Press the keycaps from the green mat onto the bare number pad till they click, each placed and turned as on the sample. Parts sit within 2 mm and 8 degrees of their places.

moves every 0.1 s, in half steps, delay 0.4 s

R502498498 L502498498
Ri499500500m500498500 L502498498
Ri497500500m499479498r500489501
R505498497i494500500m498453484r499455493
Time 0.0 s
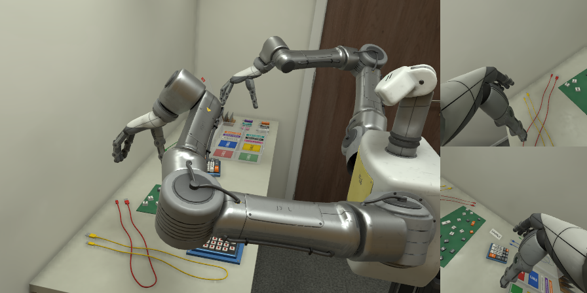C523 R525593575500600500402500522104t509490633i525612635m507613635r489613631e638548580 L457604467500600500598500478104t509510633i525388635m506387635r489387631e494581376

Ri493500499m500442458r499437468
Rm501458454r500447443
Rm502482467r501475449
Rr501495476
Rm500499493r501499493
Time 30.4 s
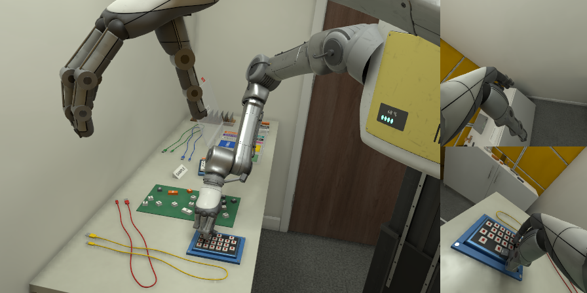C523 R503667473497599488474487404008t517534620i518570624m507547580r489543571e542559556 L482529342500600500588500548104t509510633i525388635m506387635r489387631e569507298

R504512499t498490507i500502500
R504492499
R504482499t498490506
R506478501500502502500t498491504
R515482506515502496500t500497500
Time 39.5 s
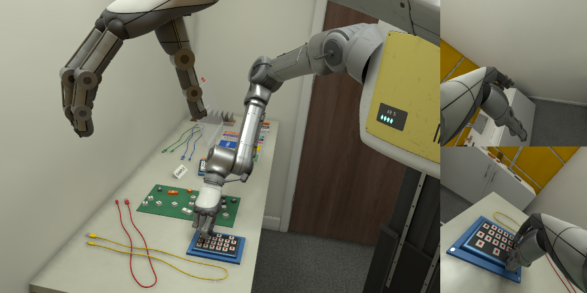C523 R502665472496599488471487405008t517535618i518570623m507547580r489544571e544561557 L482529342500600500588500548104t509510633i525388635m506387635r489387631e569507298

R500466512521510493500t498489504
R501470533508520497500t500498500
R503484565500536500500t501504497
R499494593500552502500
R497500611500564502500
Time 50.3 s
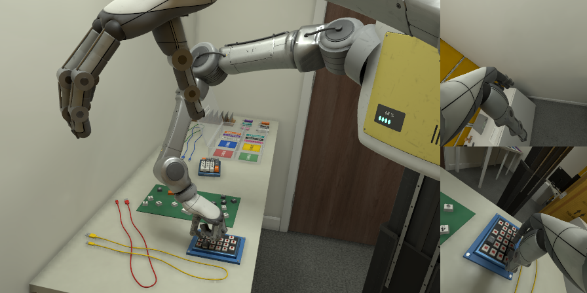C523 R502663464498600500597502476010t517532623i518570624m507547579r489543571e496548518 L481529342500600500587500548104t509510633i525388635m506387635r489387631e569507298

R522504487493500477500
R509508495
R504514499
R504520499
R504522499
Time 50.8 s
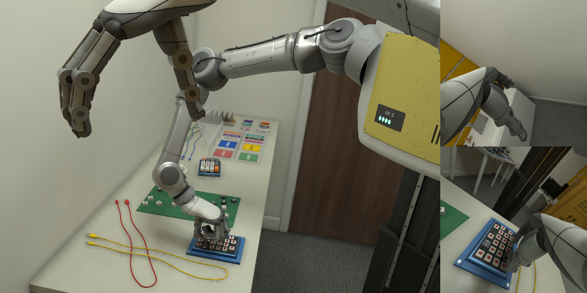C523 R506663462512599497596488476010t517532622i518570624m507547580r489543571e497552517 L481529342500600500587500548104t509510633i525388635m506387635r489387631e569507298

R506524501
R506522499500500498500
Rt499498504
Rt499497504
Rt499496505
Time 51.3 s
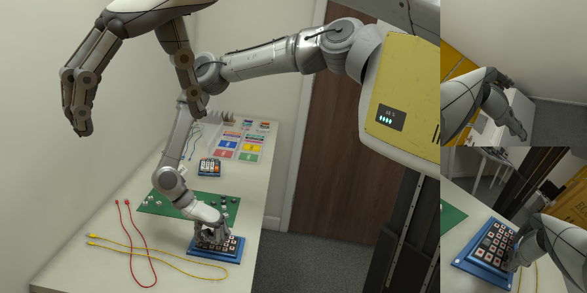C523 R505665462512599497596487476009t517533619i518570624m507547580r489543571e497555516 L482529342500600500588500548104t509510633i525388635m506387635r489387631e569507298

R508516501500500500500t498492506i500503500
R510494499504500513500t498491506
R512472502507500525500t498489507
R502466514503506521500t498490505
R489470533501516508500t500499500
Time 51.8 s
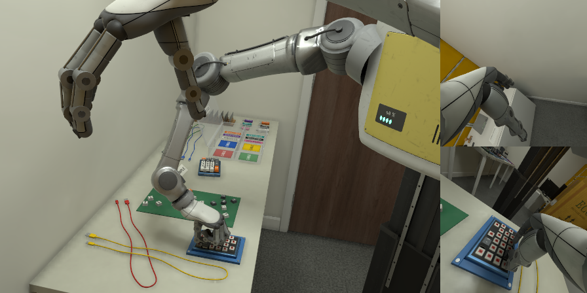C523 R505665462512599497596488475008t517534619i518570624m507547580r489543571e497555515 L482529342500600500588500548104t509510633i525388635m506387635r489387631e569507298

R475484563500530500500t501504497
R461494589500542500500
R453498606500550500500
R450498614500556500500t500501499
R449498616500556502500
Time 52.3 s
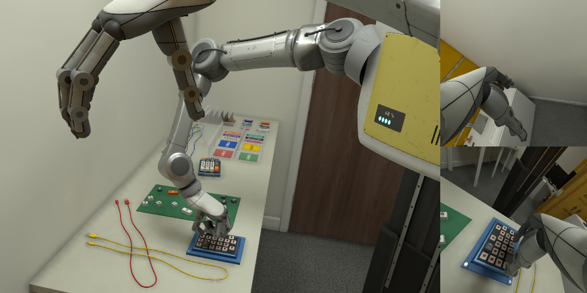C523 R504660466498600501595502468019t515525625i518573624m507547580r489543571e497546521 L481529341500600500588500548104t509510633i525388635m506387635r489387631e569507298

R447500616500556502500
R447502616500556502500
R450504614500556502500
R450510614502556502500e527518520
R450516614502556502500e521532511
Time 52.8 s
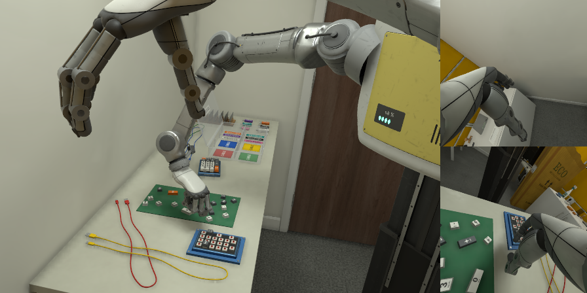C523 R490660495499600501570501428015t516528622i518573624m507547580r489543571e510541539 L481529342500600500587500548104t509510633i525388635m506387635r489387631e569507298

R450520608502554502500e518548504
R456520599502548502500e516556498
R468522572502536502500e510554489
R479520546502524502500
R491514519
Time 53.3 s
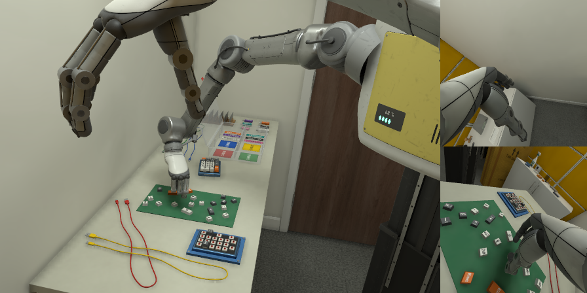C523 R476662525501600501526501403015t516528622i518573624m507547580r489543571e519544546 L481529342500600500587500548104t509510633i525388635m506387635r489387631e569507298

R499508504
R503502496500500502500
hold
hold
hold
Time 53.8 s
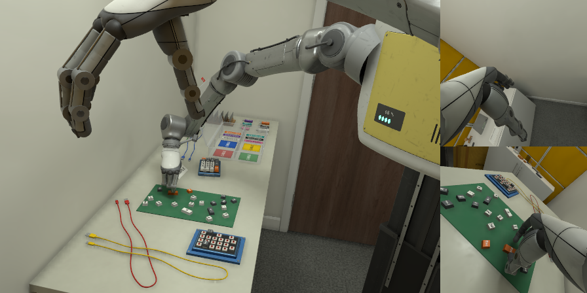C523 R469667539501600502503502400015t516528622i518573624m507547580r489543571e522555545 L481529342500600500588500548104t509510633i525388635m506387635r489387631e569507298

hold
hold
R504496499
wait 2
R504498499
hold
R504502499t501504500i500497500
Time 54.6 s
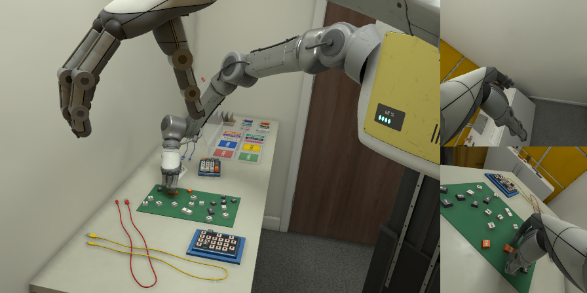C523 R469667539500600501503501400015t516528622i518573624m507547580r489543571e522555545 L481529342500600500587500548104t509510633i525388635m506387635r489387631e569507298

R504510499500502500500t501505500i500495500
R504512499t501505500
R504508499t501505500i501495500
R504504499t501505500i501495500
Rt501505500i501495500
Rt501505500i500495500
Rt500502500i500495500
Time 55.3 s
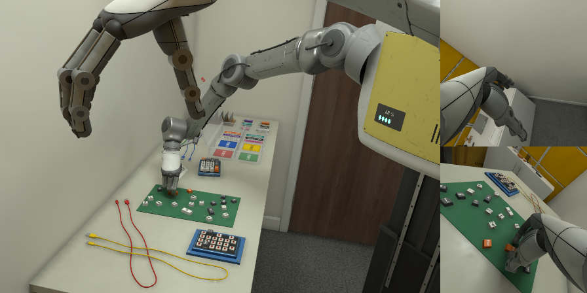C523 R470669539500600501502501400010t517532622i518569624m507547580r489543571e522557544 L481529342500600500587500548104t509510633i525388635m506387635r489387631e569507298

Rt500502499i500498499
Rt500505498i501495497m500500498r500500498
Ri501496497m500500496r500500497
Rt501506498i501495497r500500497
Ri501495498m500500497r500500497
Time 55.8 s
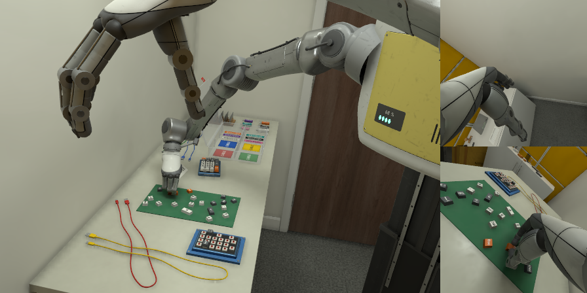C523 R470670539500600501502501400001t517538623i519563625m507547580r489543571e522558544 L481529342500600500587500548104t509510633i525388635m506387635r489387631e569507298

Ri501494498m500500497r500500497
Rt501507498m500500497r500500497
R502496498t501508497i501493497m500500497r500501497
R502490498t501508497m500500497r500501497
R504480499
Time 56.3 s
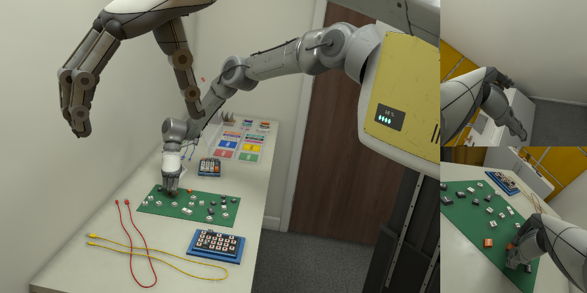C523 R470670539500600501502501400001t518538622i519563624m507547576r489543568e522558544 L481529342500600500587500548104t509510633i525388635m506387635r489387631e569507298

R509470491t501508498m500500497r500501497
R519462480500502500500
R534460458500506500500
R554462435500508500500t501508497m500501498r500502499
R569470413500510500500
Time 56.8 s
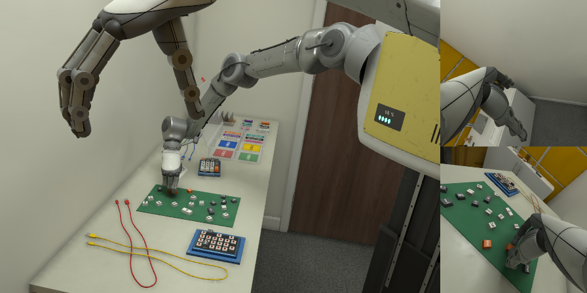C523 R470669539500600501502501400001t518538622i519563624m507547571r489544563e522556545 L481529342500600500587500548104t509510633i525388635m506387635r489387631e569507298

R578482404498512500500
R581492400498512500500
R579498400498512500500
R579498400498512500500
R580498402498512500500
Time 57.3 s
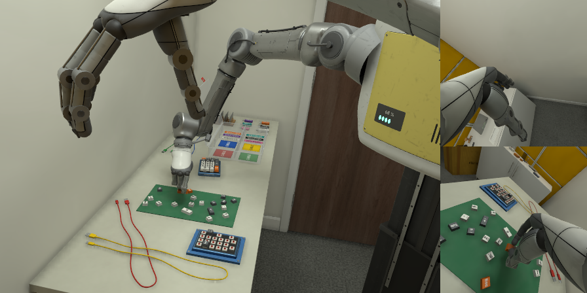C523 R480660526500600503496503400001t518538623i519563624m507548568r489547560e526538553 L481529342500600500588500548104t509510633i525388635m506387635r489387631e569507298

R580498402498512500500
R580498402500512502500
R578498404500510502500
R573498409500510500500
R561502424498510500500
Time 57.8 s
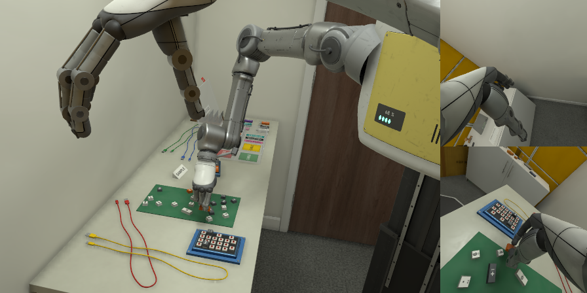C523 R502660498501600502484502401001t518538623i519563624m507548567r489547560e534536558 L481529342501600500587500548104t509510633i525388635m506387635r489387631e569507298

R542510447
R524514471
R512510488500502500500
R505504497
hold
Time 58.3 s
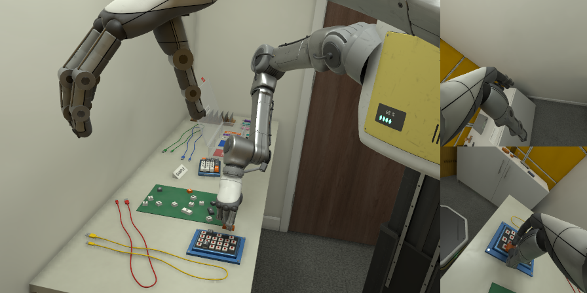C523 R519660477501600502476502403001t518538623i519563624m507548567r489547560e547551561 L481529342500600500587500548104t509510633i525388635m506387635r489387631e569507298

hold
hold
R502504502499502492500
R500508502500504484500
R498508502500504488500
R498506502501502494500
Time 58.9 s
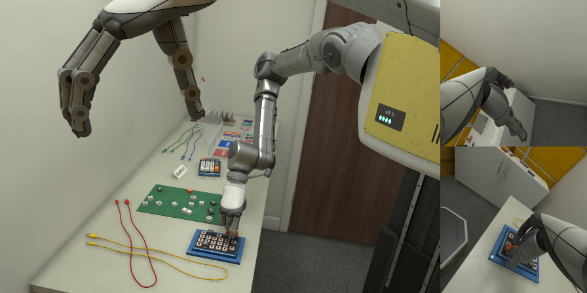C523 R522662473501600502474502404001t518538623i519563624m507548567r489547560e550557560 L481529342500600500588500548104t509510633i525388635m506387635r489387631e569507298

R502506500
R504504499
R504502499
hold
R502500500
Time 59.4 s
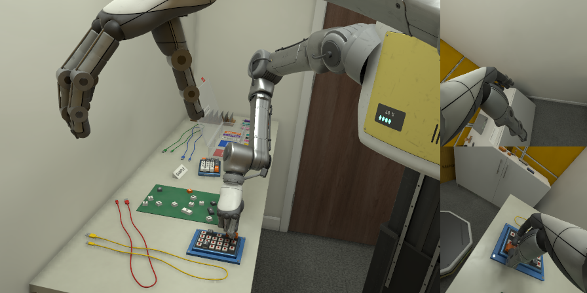C523 R521664474509600502472504404001t518538623i519563624m507548567r489547560e544555559 L481529342500600500588500548104t509510633i525388635m506387635r489387631e569507298

hold
Rt500508496m500501500
Rt500508496
Rt500508497
hold
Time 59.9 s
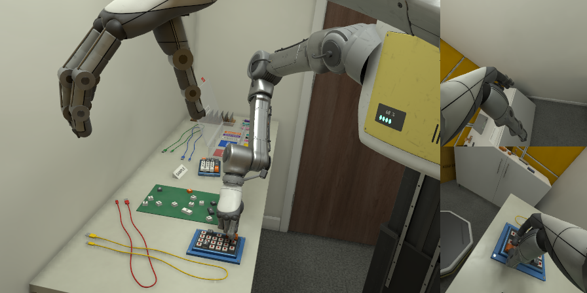C523 R521665474509600502472504404001t518538623i519563624m507548567r489547560e544556558 L481529342500600500587500548104t509510633i525388635m506387635r489387631e569507298

hold
R502498500t500504499i500496499
Rt500500499i500500501
R502496500t500499500i500501500
R502494500
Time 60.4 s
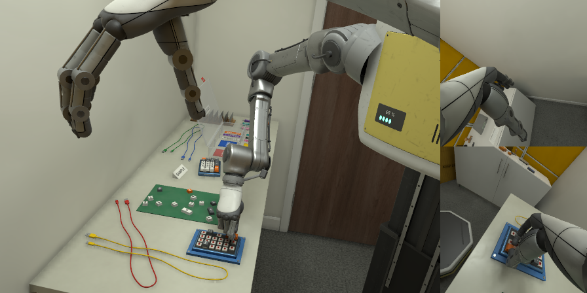C523 R521665474509600502472504404002t518538623i519563624m507549567r489547560e544556558 L481529342500600500587500548104t509510633i525388635m506387635r489387631e569507298

R499490494t500498500i500502499
R496488487497500504500t499496500i499503500m500499504r500498503
R493490481484500514500t499494500i499505500m500498507r500497507
R493494481470500524500m500498508r500497507
R497500490477502521500m500499508r500499506
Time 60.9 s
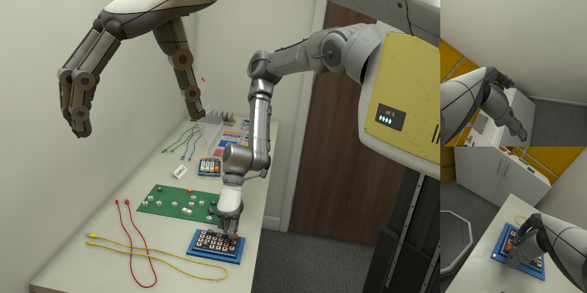C523 R521665474509600502472504404002t518538622i519564624m507549567r489547560e544555558 L481529342500600500587500548104t509510633i525388635m506387635r489387631e569507298

R500506498490502511500r500500504
R500516498r500500503
R501522496m500501502
R502524500500500500500
R502524502r500500501
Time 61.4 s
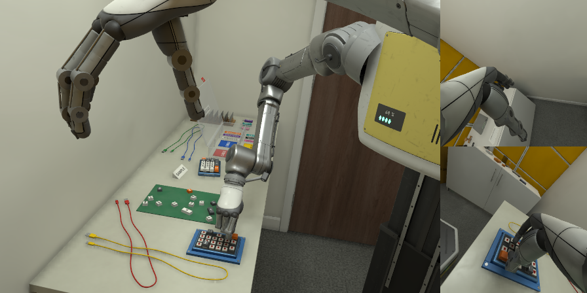C523 R519663470497599488472488405010t517532622i518569624m507546576r489544568e556562560 L481529342500600500588500548104t509510633i525388635m506387635r489387631e569507298

R502522502
hold
hold
R501496496515500496500t498492505i500503499
R501472496529500492500t498490506i500503500
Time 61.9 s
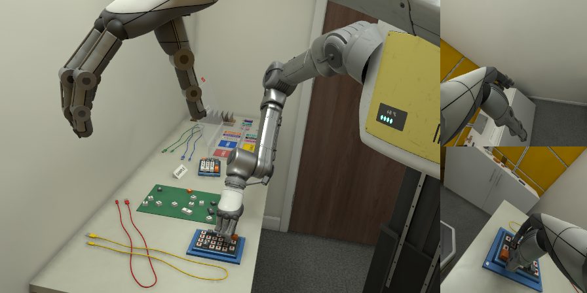C523 R519665469496599487472487405008t517534619i518570624m507547580r489544571e557564560 L482529342500600500588500548104t509510633i525388635m506387635r489387631e569507298

R501464508523504493500t498489505
R506468529508510497500t500498500
R514482560500520500500t501502498
R516492585498528502500t501504498
R516500601500532502500
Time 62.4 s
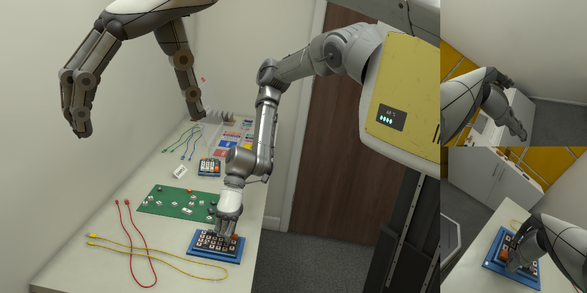C523 R518664469500600498472498404015t516529623i518572623m507547580r489544571e550561559 L481529342500600500587500548104t509510633i525388635m506387635r489387631e569507298

R513502607500534502500
R511502609502534500500
R513504609502534500500
R515512609502536502500
R515518609502536502500
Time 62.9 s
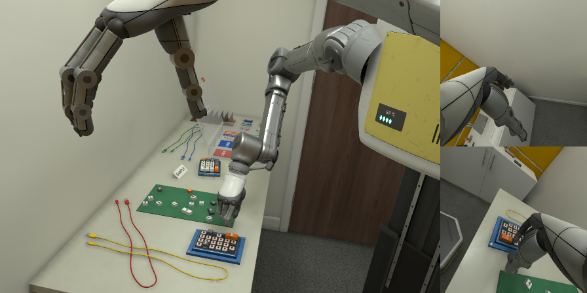C523 R520659483501600501457502410016t516528623i518573624m507547580r489544571e564553566 L482529342500600500588500548104t509510633i525388635m506387635r489387631e569507298

R516520605502534502500
R513522595502530502500
R510522572502524500500
R506520543500514500500
R503512521
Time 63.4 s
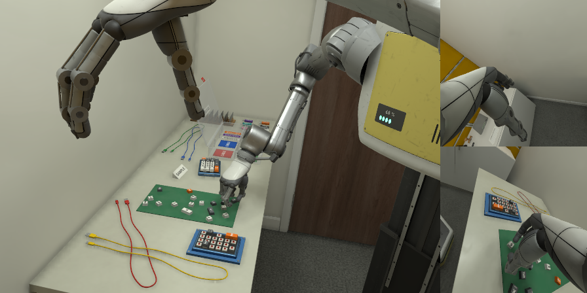C523 R523662514502600501429502430015t516529623i518573624m507547580r489544571e589549568 L481529342500600500588500548104t509510633i525388635m506387635r489387631e569507298

R501506506502502502500
hold
hold
R502498498500500500500
hold
